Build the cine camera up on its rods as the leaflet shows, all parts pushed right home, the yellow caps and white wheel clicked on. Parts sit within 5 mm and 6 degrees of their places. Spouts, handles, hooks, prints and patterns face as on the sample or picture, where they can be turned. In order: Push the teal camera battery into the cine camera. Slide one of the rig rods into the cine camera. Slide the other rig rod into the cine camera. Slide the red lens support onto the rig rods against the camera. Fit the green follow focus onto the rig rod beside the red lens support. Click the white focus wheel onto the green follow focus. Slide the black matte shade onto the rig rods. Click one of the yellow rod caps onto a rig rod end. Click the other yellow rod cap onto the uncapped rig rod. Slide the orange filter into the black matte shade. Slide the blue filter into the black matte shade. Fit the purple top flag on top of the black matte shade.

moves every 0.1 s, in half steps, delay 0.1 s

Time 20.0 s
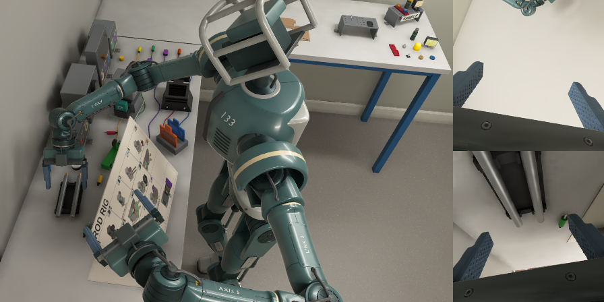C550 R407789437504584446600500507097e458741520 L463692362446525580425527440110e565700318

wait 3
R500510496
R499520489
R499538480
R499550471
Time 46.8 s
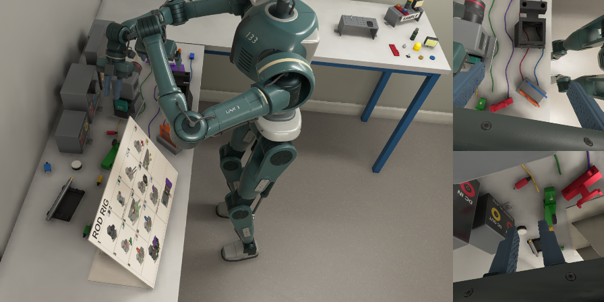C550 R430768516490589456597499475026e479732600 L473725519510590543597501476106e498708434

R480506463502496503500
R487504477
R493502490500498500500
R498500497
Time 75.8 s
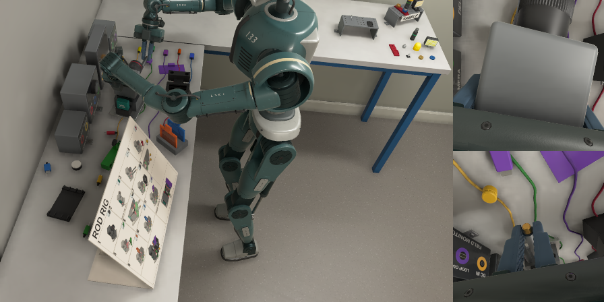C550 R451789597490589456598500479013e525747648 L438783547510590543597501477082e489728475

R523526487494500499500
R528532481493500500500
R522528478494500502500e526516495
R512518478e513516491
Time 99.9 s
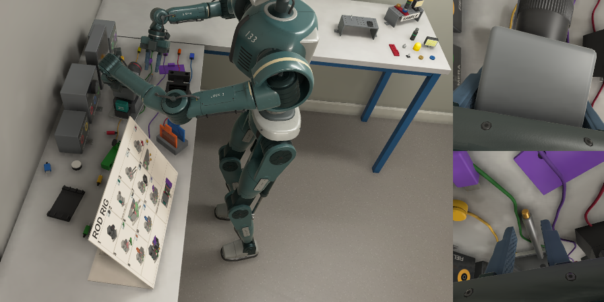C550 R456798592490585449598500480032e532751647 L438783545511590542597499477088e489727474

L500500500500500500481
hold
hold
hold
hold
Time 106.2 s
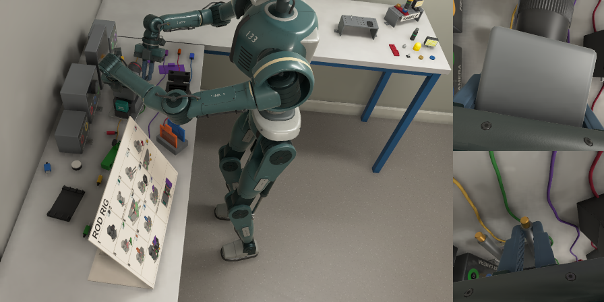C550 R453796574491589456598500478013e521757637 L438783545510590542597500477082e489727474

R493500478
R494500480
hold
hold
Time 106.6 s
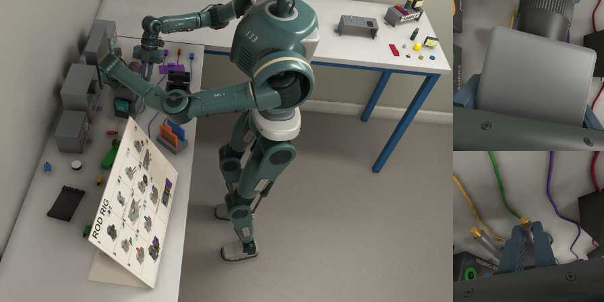C550 R452795573491590457598500478013e520757636 L438783545510590542597500477082e489727474

R499500491
R500500500500500500513
R499500503
hold
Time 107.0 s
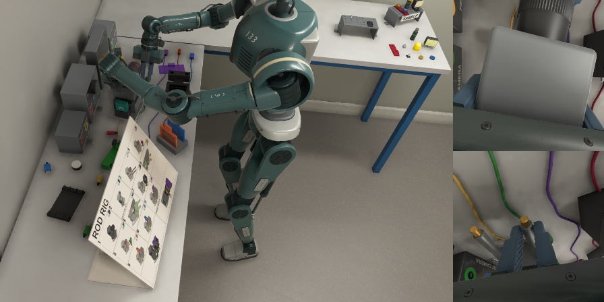C550 R452795573491590457598500479020e520757636 L438783545510590542597500477082e489727474

hold
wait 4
R498502501
hold
hold
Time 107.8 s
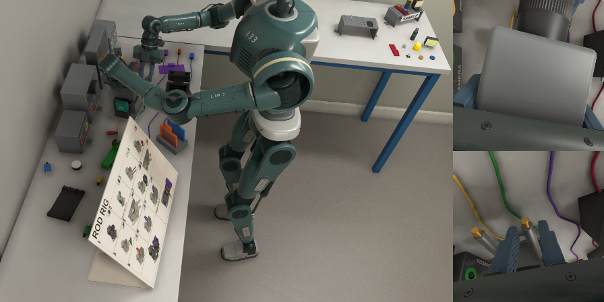C550 R452796573491590457598500478026e520757637 L438783545510590542597500477082e489727474

R498502501
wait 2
L500506500
L500502500500500500524
L500500500
hold
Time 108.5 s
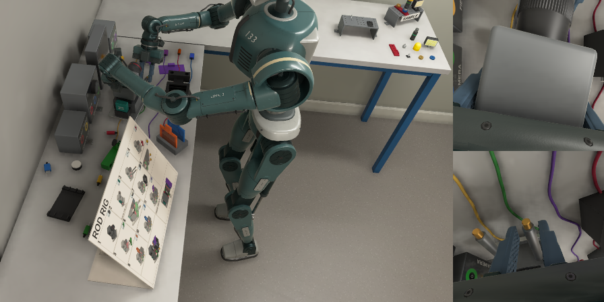C550 R452796573491590457598499478026e520757637 L437783545510590542597500477090e489727473

hold
hold
hold
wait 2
R502492503 L499494496
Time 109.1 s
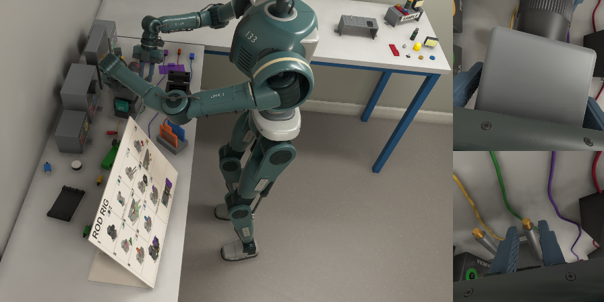C550 R452796573491590457598500478026e520757637 L438782545510590542597500477106e489727473

R503482508 L499484491
R501464516 L496468483
R497444521498500501540 L495454477
R493420522498502501540 L493440471
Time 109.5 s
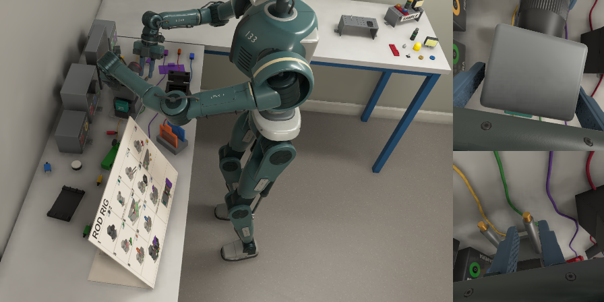C550 R452790576491590457598500478026e520755638 L437778543510590542597500477106e489726471

R485400522498502504540 L494432466
R479390516499500506540 L501424461503504501500
R475392509499494506540 L507418457504506502500
R478412495502482503540 L517410450503506505500
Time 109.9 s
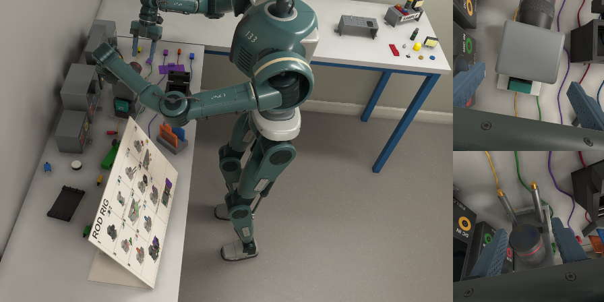C550 R449770580488589456597502478061e516749642 L437763536510590543597501476106e488720464

R481440486507468503540 L525404443502504506500
R487468473511452502500 L533402437501502504500
R492488467511442502500e441458476 L535404434499500503500
R495500463513436501500e443450480 L536410428498500501500
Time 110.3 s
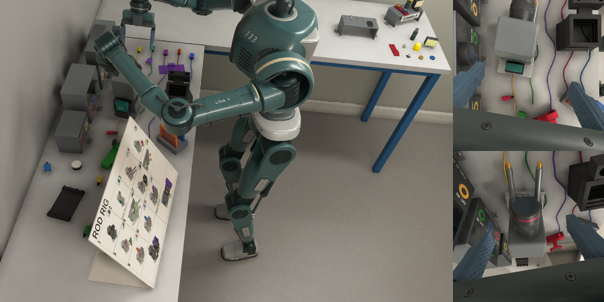C550 R445758576498591458600504505097e504743637 L442743524507590544596505474106e490713450

R494502466514434503500e445444479 L537418422497498499500
R495502463513434506500e448448472 L537428415498498497500
R492502462512436507500e453450469 L536436409499498496500
R490502463511434509500e457456464 L533448411500498493500
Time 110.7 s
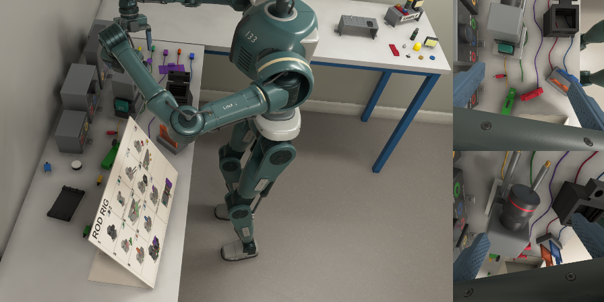C550 R444759568513594470586504550105e492732632 L450727507507590543597504476106e496706437

R490500463509434511500e460456462 L527458422500498493500
R490502463508434512500e464460459 L520472443498498494500
R488502464508434512500e469462460 L513482465
R487502466506434513500e472470458 L506492484
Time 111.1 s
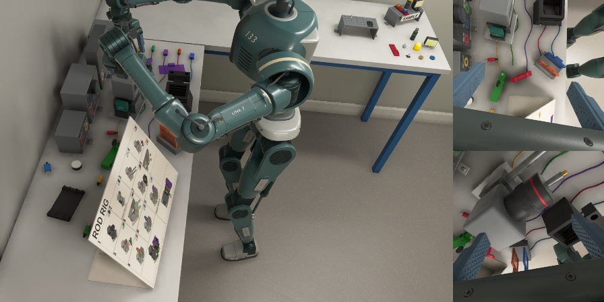C550 R442759561518597484553504585105e483722624 L455719493510590543597500478106e502703427

R486500464504434514500
R487502463503434515500 L500500500
R487500463501436516500
R486502464500438514500
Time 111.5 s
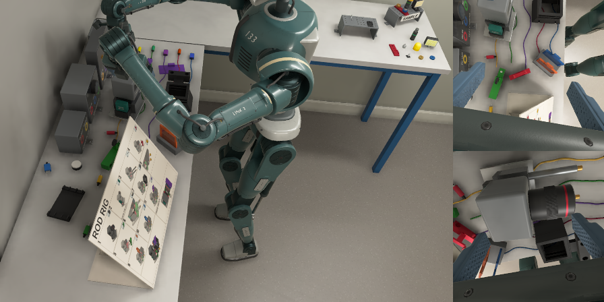C550 R439759553514599495507504600105e478718615 L455718491510590543597500477106e503702426

R486500464499438513500
R486500461497436514500
R485500459494436513500
R485500459493436512500
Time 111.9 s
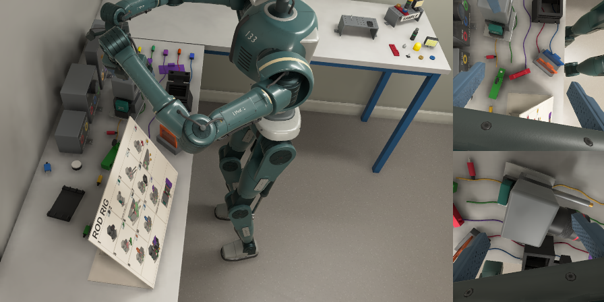C550 R436759544505600498457504590105e475715607 L455718491510590543597500477106e503702426

R485500459492434513500
R487500458492434513500
R487500456491434511500
R487500456488434508500
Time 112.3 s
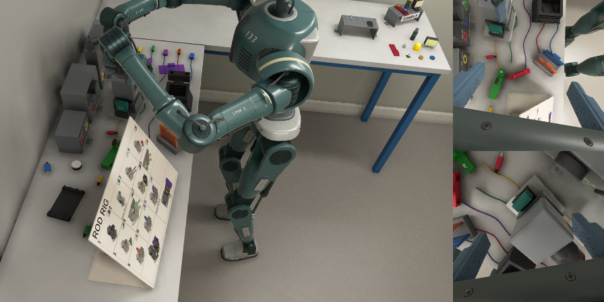C550 R433759537500600494424504564105e474715603 L455718491510590543597500477106e503702426

R490500456487434506500
R494504454486436507500
R500508450483440507500
R516520441482450505500
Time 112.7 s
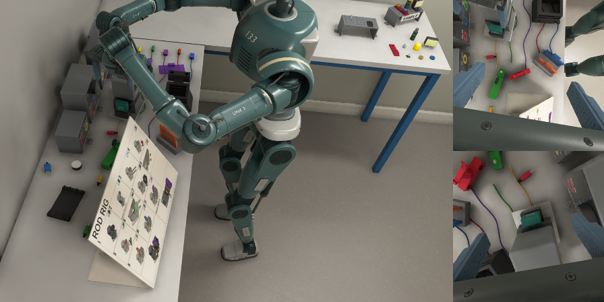C550 R431760527501599484403504522105e474715598 L455718491510590543597500477106e503702426

R532534433480460506500
R551548421476472507500
R562558413472480504500
R566562415472482504500
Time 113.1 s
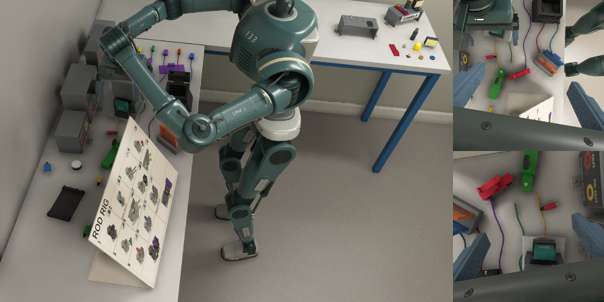C550 R439768512503595469400502495105e475721594 L455718491510590543597500477106e503702426

R562564423475482502500
R551566443481480500500
R537566466487476499500
R521562491494474499500
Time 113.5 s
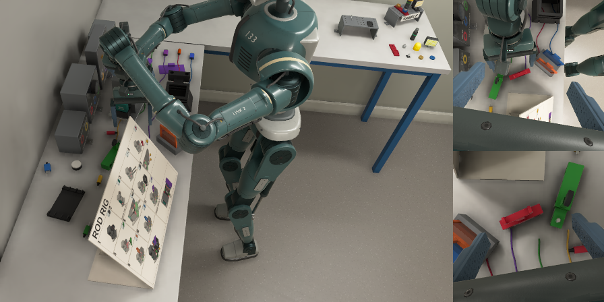C550 R451782498508589455402499481105e478733591 L455718491510590543597500477106e503702426

R509552503500476500500
R503538508502482499500
R502524506502488499500
R501512504
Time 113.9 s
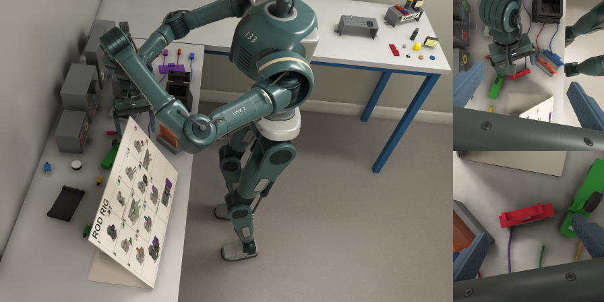C550 R454791498516588456406500466105e481737589 L455718491510590543597500477106e503702426

hold
hold
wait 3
R500498500
hold
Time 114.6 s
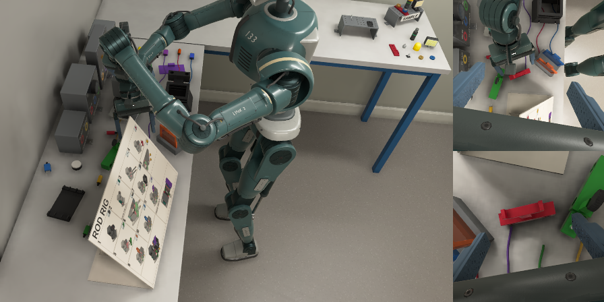C550 R454792499516589456406500465105e481738588 L455718491510590543597500477106e503702426

hold
hold
R502506496500500500493
R503512491
R507524486
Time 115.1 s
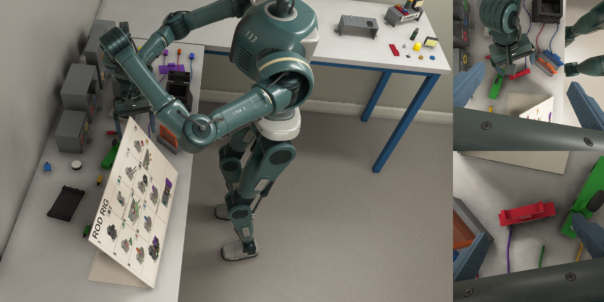C550 R454793498516589456406500465101e481738588 L455718491510590543597500477106e503702426

R508534483
R508542480
R507538478
R506530484
